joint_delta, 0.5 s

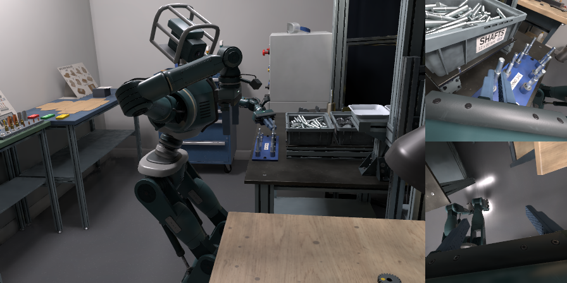R joints -1 107 31 117 -60 107 -144, 309 -368 1098, 0 0 -100, 0 -100 0, 110. L joints 116 119 -131 113 -40 50 -85, 342 378 886, 57 -72 -40, -78 -63 0, 10. Torso joints 332. Base. Camera 576 -1472 1410, -27 91 -30, 96 27 -4

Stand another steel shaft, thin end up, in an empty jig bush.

L506497481492504495486490 B500500500
